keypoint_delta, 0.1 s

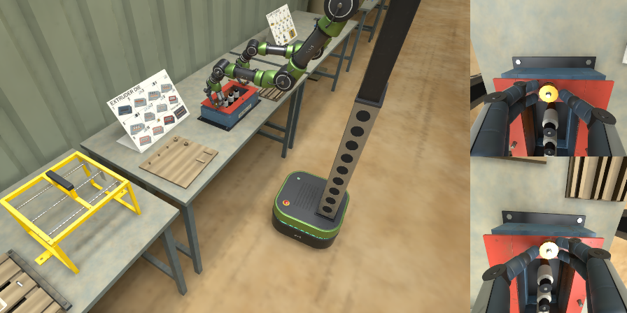R 61 870 1631, 8 100 -4, 91 -9 -40, 25, tips 0 -22 145, 12 19 146, -12 20 146. L -102 869 1373, 7 100 -6, -78 9 62, 31, tips 0 25 145, 12 -23 147, -12 -23 146. Base. Camera 1846, 1 68 73, 100 -1 0

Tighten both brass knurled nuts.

R501500500503500498495501502t500502499i500499499m500499500 L501501501503499496496500502t500499500i500500500m500501500 B500500500
